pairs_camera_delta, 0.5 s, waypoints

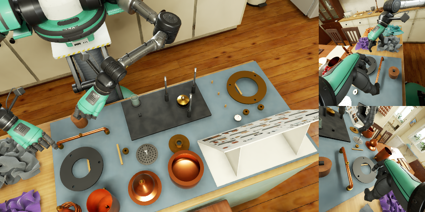R -414 137 873, 14 56 82, 88 31 -36, 42, tips 15 8 119, 15 88 124, 6 44 75, -10 40 66, -21 39 60. L -259 10 858, -24 29 92, 59 -71 38, 42, tips 15 -7 120, 15 -86 120, 6 -44 74, -10 -40 66, -21 -39 60. Base. Camera 929, -7 -51 -85

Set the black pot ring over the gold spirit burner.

R: position x=+24 y=+68 z=+11 rotation rx=-0.3 ry=-14.1 rz=-16.7 grip=-10 thumb thumb_x=+0 thumb_y=+4 thumb_z=-9 index index_x=+0 index_y=-7 index_z=-13 middle middle_x=+0 middle_y=+0 middle_z=-1 ring ring_x=-1 ring_y=+0 ring_z=+0 little little_x=+1 little_y=+0 little_z=+0 | L: position x=-23 y=+102 z=+42 rotation rx=-9.4 ry=+10.0 rz=-15.1 grip=-12 thumb thumb_x=+0 thumb_y=-6 thumb_z=-9 index index_x=+0 index_y=+4 index_z=-9 middle middle_x=+1 middle_y=+0 middle_z=+0 ring ring_x=+0 ring_y=+0 ring_z=+1 little little_x=+1 little_y=+0 little_z=+0 | base forward=+0 left=+0 turn_left=+0.0
